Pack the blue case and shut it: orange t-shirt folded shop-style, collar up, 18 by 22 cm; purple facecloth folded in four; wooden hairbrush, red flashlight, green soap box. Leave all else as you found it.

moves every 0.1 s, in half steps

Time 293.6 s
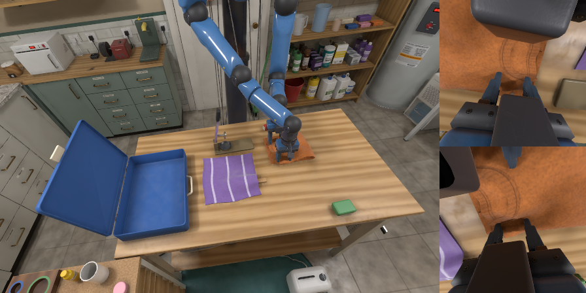C549 R565708403500600500600500508048e517625462 L560706431503598483400501493048e573665518

hold
R498506501
R498506501502500503500 L499504498501500506500
R498508501501500506500 L499504498500500512500
L502506499
L502506499500500504500
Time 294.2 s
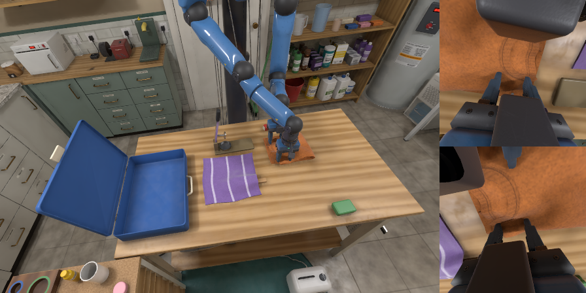C549 R565708402498600500600502508048e520619460 L560706431498598482400497493048e574665518

R498508501
R498510501499500503493 L500508500501500502493
hold
R498508501
R498508501501500502504
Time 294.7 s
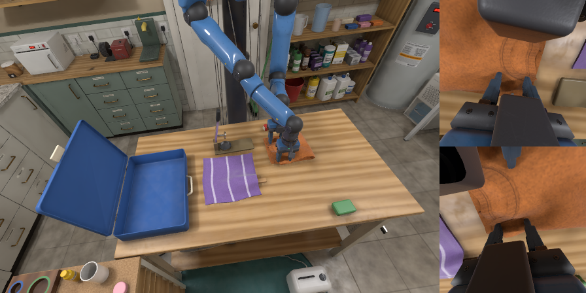C549 R565708402498600500600502508048e520617459 L560707431498598482400497493041e574665518

hold
L499508498
R495508503501500502494 L499508498501500502494
hold
hold
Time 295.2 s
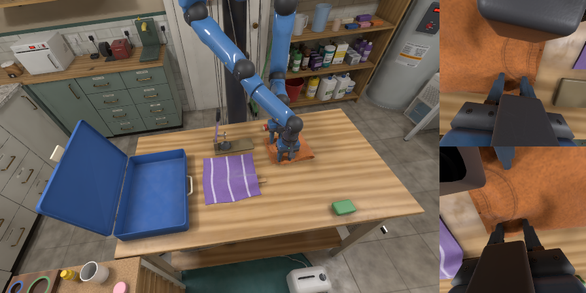C549 R565708402498600500600502508042e520617459 L560707431498598482400497493035e574665518

hold
hold
R494510501
R494510501499500503493 L497508499501500502493
hold
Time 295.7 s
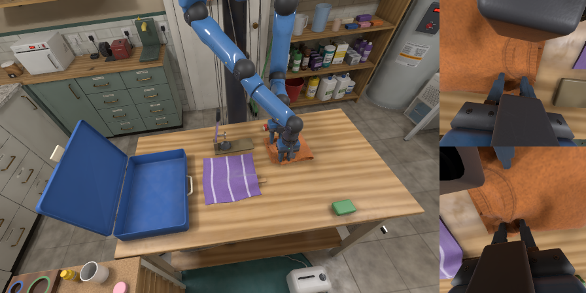C549 R565708402498600499600502508029e521617459 L560707431498598482400497493035e574665518

R495508503501500502500
L499508498501500502504
R495510503
hold
R495510503501500502494 L497506499501500502493
